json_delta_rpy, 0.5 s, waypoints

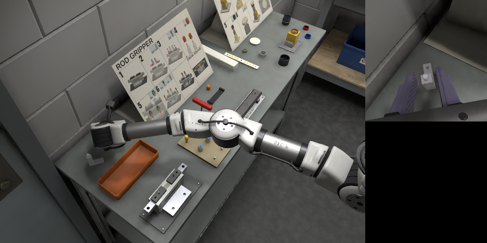R 931 363 936, 65 -33 -68, -45 -89 0, 30. Base. Camera 199 556 1854, 51 -35 -78, -56 -83 0

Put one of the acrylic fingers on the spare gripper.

{"arm": {"position": {"x": 4.1, "y": -2.4, "z": -21.5}, "rotation": {"roll": 0.0, "pitch": 0.0, "yaw": 0.1}}, "base": {"forward": 0.0, "left": -0.1, "turn_left": 0.0}}
